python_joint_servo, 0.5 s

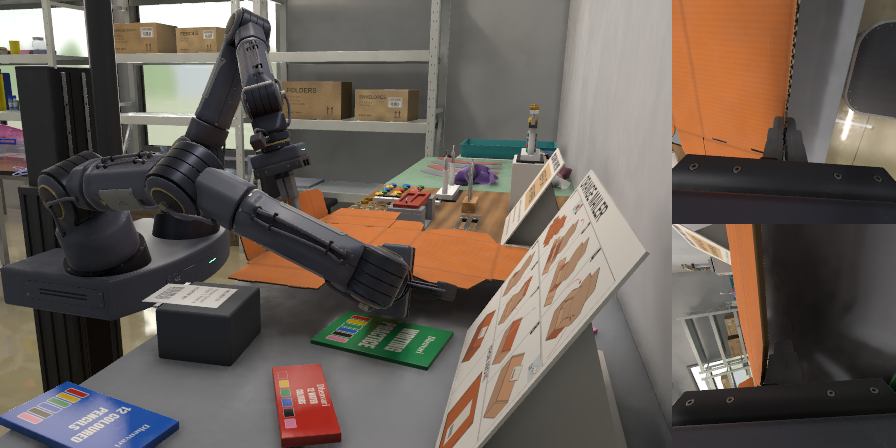R joints 18 75 17 37 33 82 -20, 663 -116 862, 1 94 -35, 0 -35 -94, 0. L joints -22 23 20 114 -44 52 -23, 394 27 950, 29 -1 -96, -96 2 -29, 2. Torso joints 456. Base. Camera 838 -1050 1195, -30 92 -24, 95 31 1
right.servo_j([0.314, 1.301, 0.288, 0.653, 0.570, 1.428, -0.352])
right.gripper.move(0.000)
left.servo_j([-0.386, 0.402, 0.354, 1.994, -0.770, 0.916, -0.404])
left.gripper.move(0.002)
torso.move(0.456)
base.move(0.000, 0.000, 0.000)

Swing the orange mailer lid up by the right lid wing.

right.servo_j([0.332, 1.318, 0.314, 0.642, 0.597, 1.450, -0.364])
left.servo_j([-0.391, 0.555, 0.276, 2.085, -0.983, 0.735, -0.198])
left.gripper.move(0.000)
